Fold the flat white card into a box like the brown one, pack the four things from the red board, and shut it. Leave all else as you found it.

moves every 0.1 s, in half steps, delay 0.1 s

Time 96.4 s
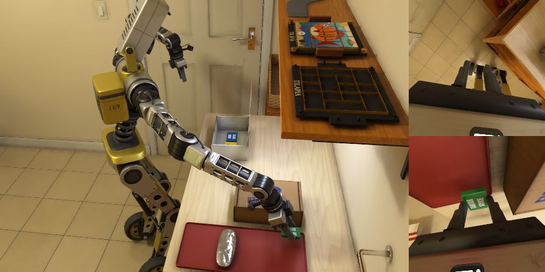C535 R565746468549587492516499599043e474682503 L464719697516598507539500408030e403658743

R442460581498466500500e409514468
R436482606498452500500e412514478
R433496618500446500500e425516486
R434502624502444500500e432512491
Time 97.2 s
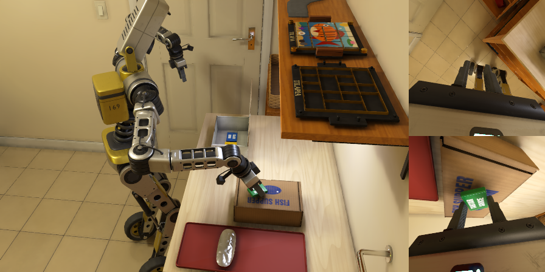C535 R540735509546586521456501590043e442689495 L464719697516598507539500408030e403657743

R430502625502444502500e480502501
R435502626500446502500e494504501
R441502625500448502500
R455502627502456502500
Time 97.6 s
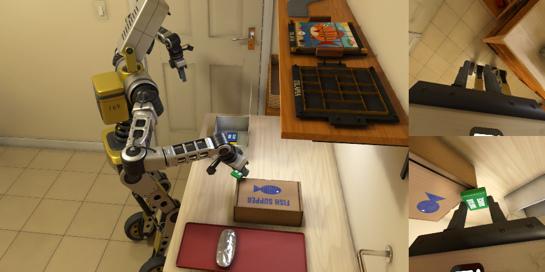C535 R525735535534587537425501566043e437690496 L464719697516598507539500408030e403658743

R472502631502462502500
R488500633502470502500e588486506
R500500631500476502500
R504498631500478500500
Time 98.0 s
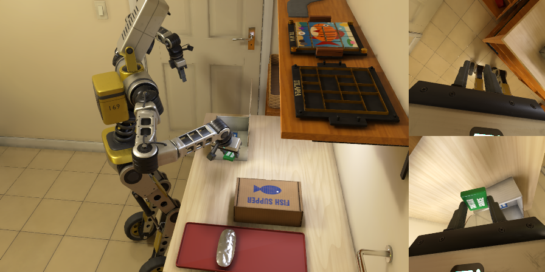C535 R519735563522587545410500543043e449687496 L464719697516598507539500408030e403658743

R504498633502478500500
R506498632502480500500
R508500632500480500500e625468572
R508500630500480500500
